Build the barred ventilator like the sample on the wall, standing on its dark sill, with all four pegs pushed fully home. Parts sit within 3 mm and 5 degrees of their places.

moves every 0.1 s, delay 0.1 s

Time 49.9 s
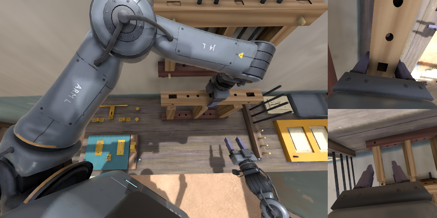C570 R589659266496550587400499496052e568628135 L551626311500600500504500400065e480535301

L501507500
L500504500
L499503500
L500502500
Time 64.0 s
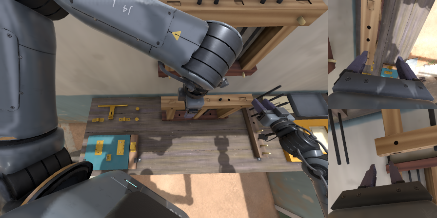C570 R611621306503542591400500504037e614595167 L519606294500600500504500400082e448517308

R560504489500523500500
R558504488500522500500
R547503490500518500500
R531503494500512500500
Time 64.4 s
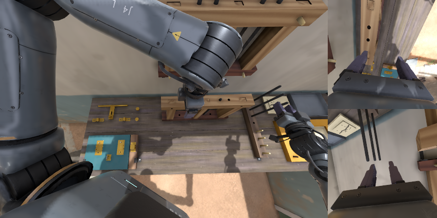C570 R638622301533542584407500537037e614594165 L519607294500600500504500400082e448517308

R515501497500506500500
R504500499500502500500
hold
hold
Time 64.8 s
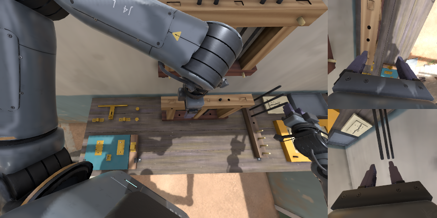C570 R647623299543542580412500548037e614595166 L519607294500600500504500400082e448517308

hold
hold
R504504509
R509509518
R511511524
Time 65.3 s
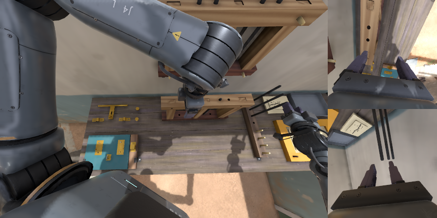C570 R648624302543542580412500547037e613597168 L519607294500600500504500400082e448517308

R512512523500501500463e498512526
R510510518
R506506512
hold
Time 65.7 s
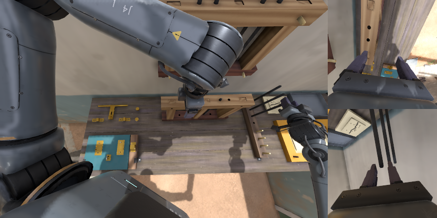C570 R652629310543543579412499548025e612602178 L519606294500600500504500400082e448517308

R501501501
R501500500
hold
hold
R500493499
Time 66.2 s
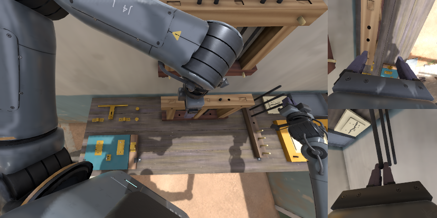C570 R653629311543543579412499548011e612603180 L519606294500600500504500400082e448517308

R500485499
R501473500
R500466501500499500500
R496463499500497499500
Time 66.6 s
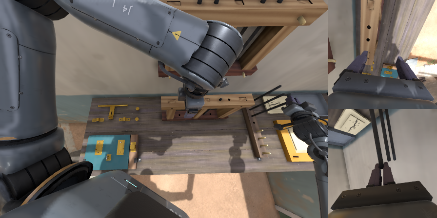C570 R653623311543543579412499548011e613601180 L519606294500600500504500400082e448517308

R489463496500493499500
R478461491501486500500
R468458487501480500500
R461457484500476499500e507473479
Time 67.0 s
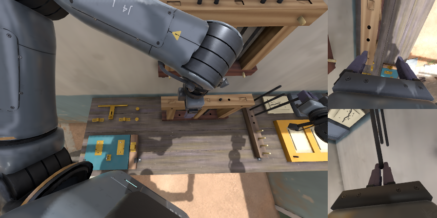C570 R647607309534542584407500538011e616595177 L519606294500600500504500400082e448517308

R457457483500473499500e506472483
R456456484500473500500
R456455486500475500500
R457454489501476500500
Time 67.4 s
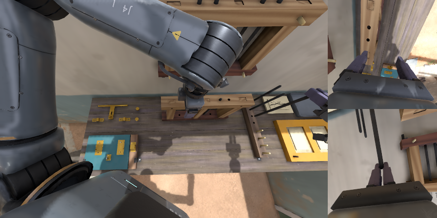C570 R629588302501543590400500501011e618584170 L519606294500600500504500400082e448517308

R457454492501477500500
R457455498501479500500
R456458504501482500500
R455464512501485500500
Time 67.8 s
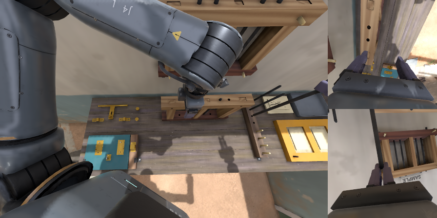C570 R610568298471543586405500468011e620579177 L519606294500600500504500400082e448517308

R454471519500489500500e500486537
R454477526500492500500e498484535
R455483529501494500500e496488538
R461490527501496500500
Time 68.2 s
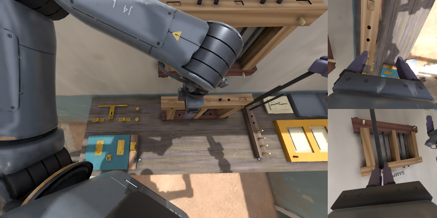C570 R590555306456543579413500451011e620573194 L519607294500600500504500400082e448517308

R470495521500498500500
R483502512500499500500
R493506505
R498508501
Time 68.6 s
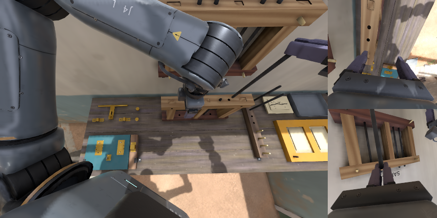C570 R577553315453542577415500448011e618571206 L519606294500600500504500400082e448517308

R500506500
hold
hold
hold
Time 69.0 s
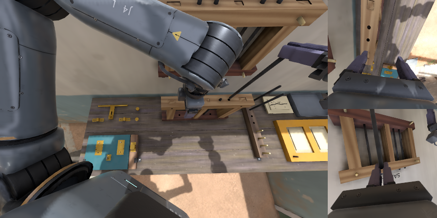C570 R576556315453542577415500448011e618573205 L519607294500600500504500400082e448517308

R500504500499500500500
R500509500498500499500
R500511500
R500510500
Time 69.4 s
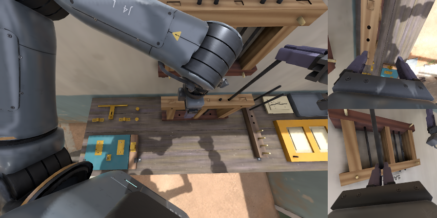C570 R576559315453544577415500448011e618573205 L519607294500600500504500400082e448517308

R500508500
R500506500
hold
hold
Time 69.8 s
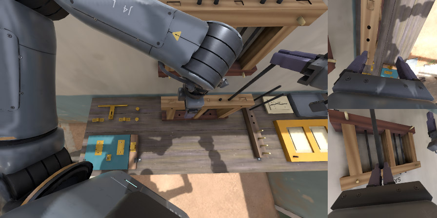C570 R576562315453544577415500448011e618575204 L519607294500600500504500400082e448517308

hold
R501506500
R501514500
R500526500
R500535500
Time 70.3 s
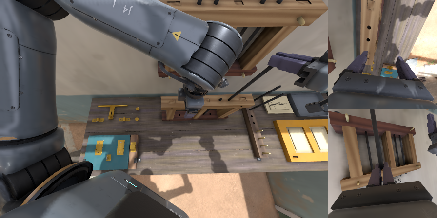C570 R576565315453544577415500448011e618577203 L519607294500600500504500400082e448517308

R500542500
R501545499
R501547499
R500546500
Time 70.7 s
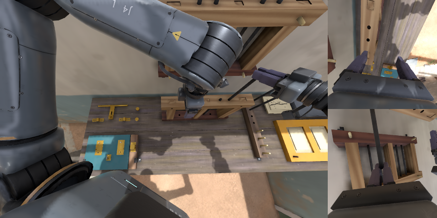C570 R576583315453544577415500448011e617586196 L519606294500600500504500400082e448517308

R500546500
R500546500
R500545500e496514489
R500541500
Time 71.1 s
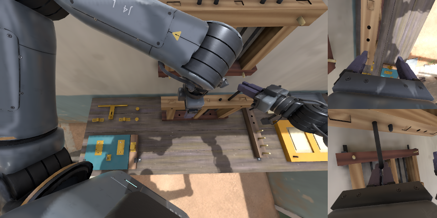C570 R576604315453544577415500448011e615595191 L519607294500600500504500400082e448517308

R500530499
R500518500
R500508500
hold
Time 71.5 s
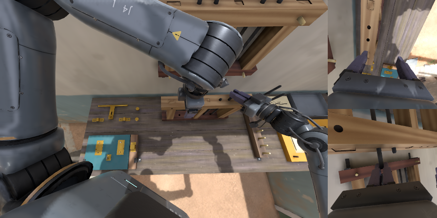C570 R576618315453544577415500448011e614599188 L519606294500600500504500400082e448517308

hold
R500499500501500501500
hold
R500499499501500500500
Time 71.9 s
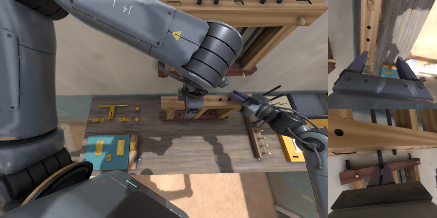C570 R576618315453543577415500448011e613599188 L519606294500600500504500400082e448517308

R500499499501500500500
hold
hold
R500500500501500501504
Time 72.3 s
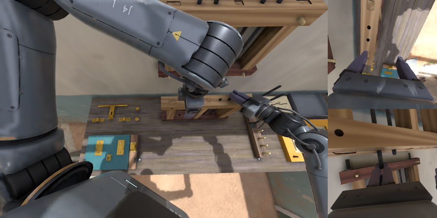C570 R576618315453542577415501448011e613600187 L519606294500600500504500400082e448517308

R500502500
R500506500
R500510500
R500513500
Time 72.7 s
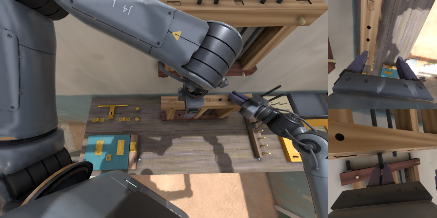C570 R576620315453541578415500448011e613600186 L519606294500600500504500400082e448517308

R500513500
R500510500
R500507500500500500517
R500504500
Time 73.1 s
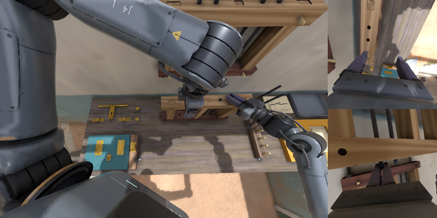C570 R576625315453541578415500448018e612602186 L519606294500600500504500400082e448517308

hold
hold
hold
hold
R501492497 L486491508501502502500e489489495
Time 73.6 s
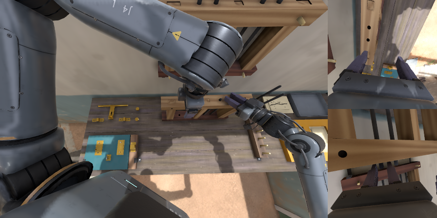C570 R576626315453541578415500448028e612603186 L519606294500600500504500400082e448517308

R505484495500501499500 L472480517501503504500e476477489
R518480496500506500500 L463471522e461477490
R532484496500513500503 L460467522500499500500e452483493
R546493498500520500500 L465471517500498498500e454484489
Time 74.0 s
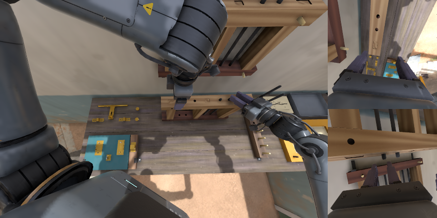C570 R582619313458541581411500454028e613600183 L507597301497600501502501400082e438510305

R556501500500524500507 L474478512499498497500e463487488
R561504500500526500500 L486488506
R562504500500527500500
R563505498500528500503 L500500500
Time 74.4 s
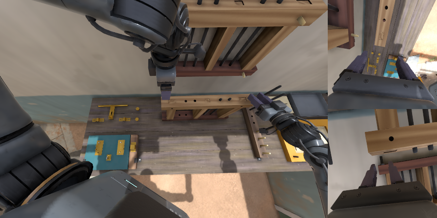C570 R612621312490542590401500489035e619599175 L502590305501600500504500400082e427506300

R562505498500528500500
R561505498500528501500e499503505
R558505498500526501500
R547504497499521500500
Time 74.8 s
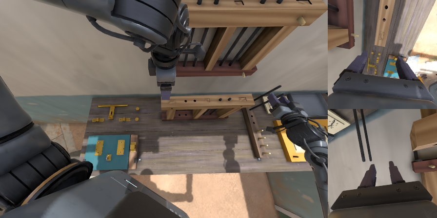C570 R634622312527542587405499530038e614599175 L497589305500600500504500400082e422505301

R532503498499515500500
R517502499500508500500
hold
R500500500
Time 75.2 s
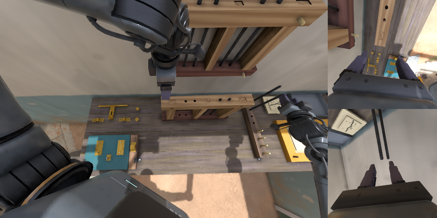C570 R646623311542543580412499547038e613601178 L497589305500600500504500400082e422505301

hold
hold
hold
R504504509500500499500
R509509518
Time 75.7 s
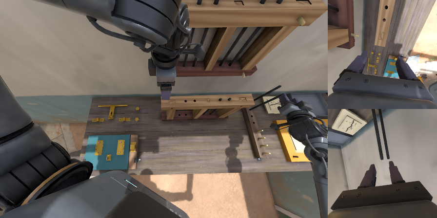C570 R646623311543543580412499547038e613601178 L497589305500600500504500400082e422505301

R511511523
R512511522500501500462
R509510518
R506507512
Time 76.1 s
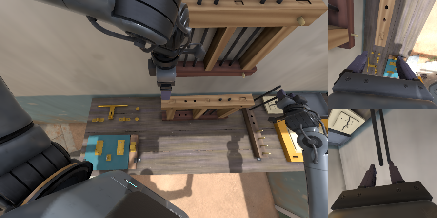C570 R651628321543543580412500548038e611605188 L497589305500600500504500400082e422505301

hold
R501500501
hold
hold
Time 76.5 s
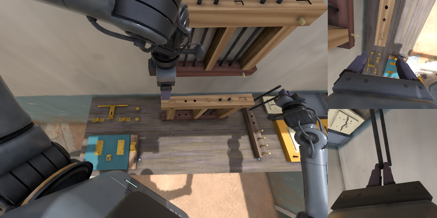C570 R652629323543542579412500548011e610606192 L497589305500600500504500400082e422505301

R500492500
R500483500
R501472500e506488501
R500465499
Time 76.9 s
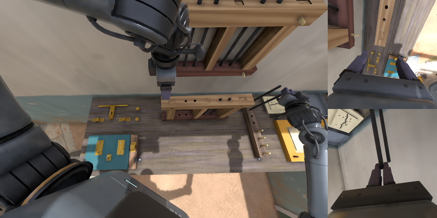C570 R657626323543543579412500548011e615606191 L502590305500600500504500400082e427506300

R494462497500497500500
R486463493500494500500
R472463487501491499500
R461463481501487499500
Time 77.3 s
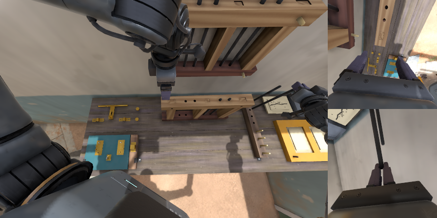C570 R648608321538543582410500543011e613599191 L497589305500600500504500400082e422505301

R454464477500484500500
R453463476500483500500
R452463476500483500500e507479478
R451464476500483500500e506478480
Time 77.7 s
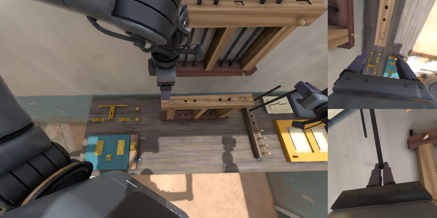C570 R628592311519542589402500521011e616593181 L497589305500600500504500400082e422505301

R450464476500483500500
R449464478500482500500
R447466483501481500500
R445468487501480500500
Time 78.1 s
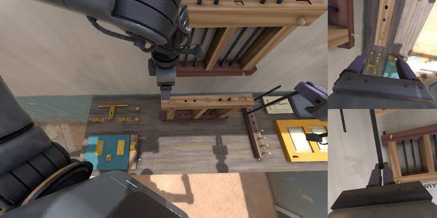C570 R606577300495543590400500495011e619584174 L497589305500600500504500400082e422505301

R441470493500478500500
R438472499500477500500
R436474503501476500500
R436476505501475500500
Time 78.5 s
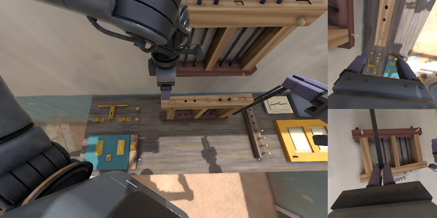C570 R579564298467543584407500463011e620581183 L497589305500600500504500400082e422505301

R437478509501475500500e497486544
R439480514501475500500e494482546
R441483519500475500500e487485555
R443487524500475500500e481485558
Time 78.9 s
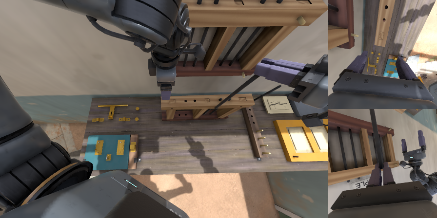C570 R552555302438543566427500431011e618576203 L497589305500600500504500400082e422505301

R451491523501478500500e483480545
R463496518500483500500e485481532
R478503511500490500500e490492520
R490507506500496500500e495501507
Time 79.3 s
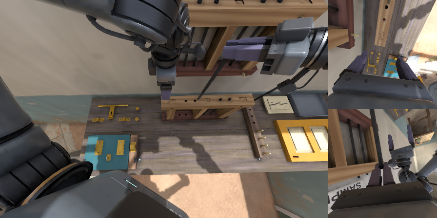C570 R533552311421543544451500413011e610568224 L497589305500600500504500400082e422505301

R497508501
R500506500
hold
R501501500
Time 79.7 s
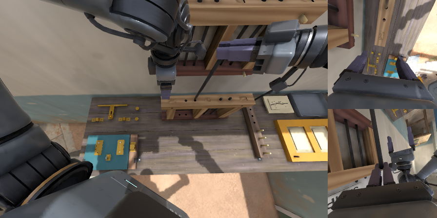C570 R531554312420543543453500412011e609568226 L497588305500600500504500400082e422504301

hold
hold
R500504500
R500510500
R500512500499500499500
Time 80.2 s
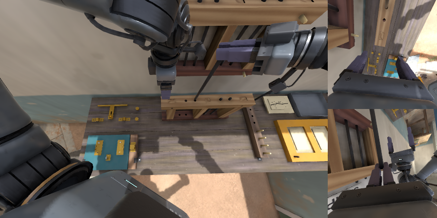C570 R531555312420543543453500412011e609569225 L497588305500600500504500400082e422504301

R500510500
R500508500
R501506500
hold
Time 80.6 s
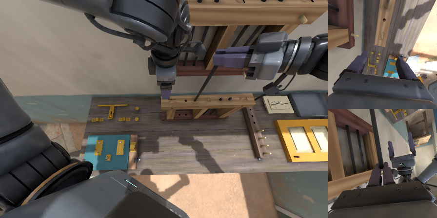C570 R531560312421544542453500412011e610571225 L497588305500600500504500400082e422504301

R500500500
hold
hold
R500505500
R501513500
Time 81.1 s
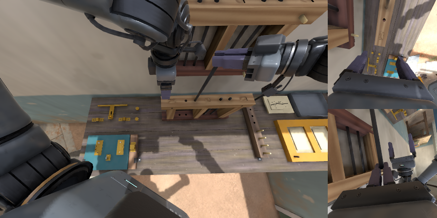C570 R531561312421544542453500412011e610571224 L497588305500600500504500400082e422504301

R501526500
R500536500
R500543500
R500545500
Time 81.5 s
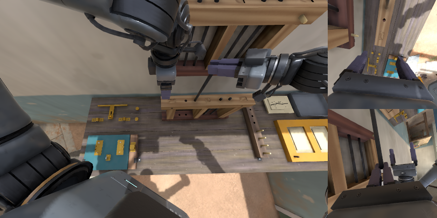C570 R531572312421544542453500412011e610578222 L497588305500600500504500400082e422504301

R500546500
R500546500
R501546500
R501545500
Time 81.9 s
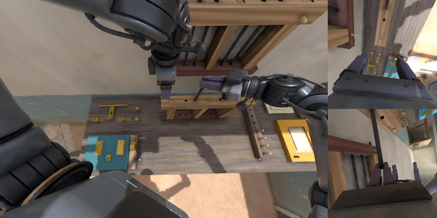C570 R531592312421544543453500412011e610589217 L497588305500600500504500400082e422504301

R500544500
R500541500
R500531500e498510494
R500518500e500504496
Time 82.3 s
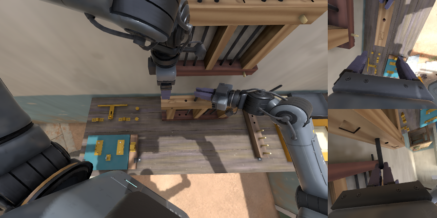C570 R531612312421544542453500412011e609597212 L497588305500600500504500400082e422504301

R500508500
hold
hold
R500500500500500501504
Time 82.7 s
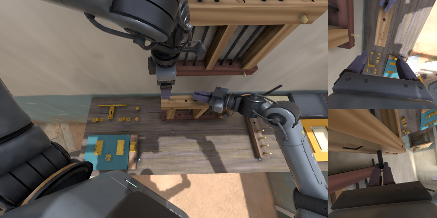C570 R531617312421544542453500412011e608598212 L497588305500600500504500400082e422504300

R501502500
R501506500501500501500
R500510500
R500512500
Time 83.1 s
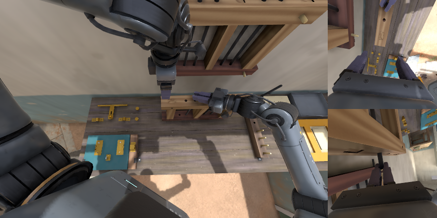C570 R531619312420542543453500412011e608599211 L497588305500600500504500400082e422504301

R500512500
R500510500
R500508500500500500517
hold
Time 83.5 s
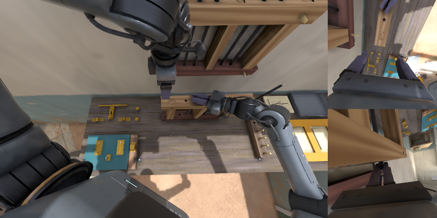C570 R531624312420542543453500412018e608601210 L497588305500600500504500400082e422504301

hold
hold
hold
hold
R503493498 L502479498500501502500
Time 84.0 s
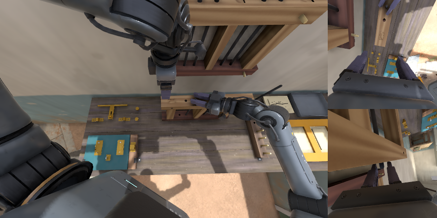C570 R531625312420542543453500412028e607602210 L497588305500600500504500400082e422504300

R507484497 L503459496500502503500e508475473
R519478499499502500500 L501454499500501501500e500472468
R531477501499505500500 L497460503500498498500e492482477
R544482504499508500500 L498476503
